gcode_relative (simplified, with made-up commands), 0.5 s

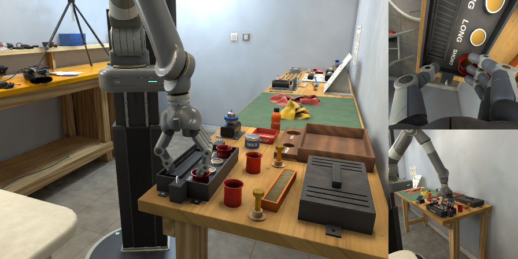R 486 198 80, 2 9 -100, 19 98 9, 63, tips 0 -44 176, 30 41 176, 0 42 178, -30 41 177. Base. Camera 1283 177 440, -95 5 -30, 6 100 0

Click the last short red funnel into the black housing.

G91 G1 X0.7 Y3.6 Z24.6 A0.2 B0.1 C0.9 S63.6
M100 (index) 0.0 0.7 1.1
M100 (ring) 0.0 0.5 1.5
